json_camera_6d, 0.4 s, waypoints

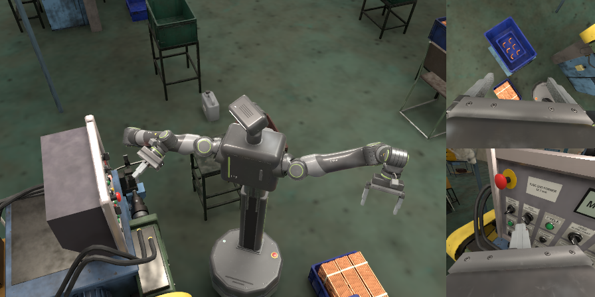R -371 114 1761, -63 73 -25, -77 -57 27, 0. L 597 222 1589, -15 91 39, -94 -26 23, 110. Camera 2949, 0 -67 -74
{"right": {"position": [-0.371, 0.114, 1.761], "rotation": [-0.054, -0.361, -0.931, -0.774, -0.575, 0.267], "gripper": 0.000}, "left": {"position": [0.597, 0.222, 1.589], "rotation": [-0.310, 0.335, -0.890, -0.938, -0.260, 0.229], "gripper": 0.110}}

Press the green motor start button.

{"right": {"position": [-0.358, 0.265, 1.781], "rotation": [0.089, -0.384, -0.919, -0.802, -0.575, 0.163], "gripper": 0.001}, "left": {"position": [0.596, 0.223, 1.588], "rotation": [-0.310, 0.335, -0.890, -0.938, -0.259, 0.229], "gripper": 0.110}}
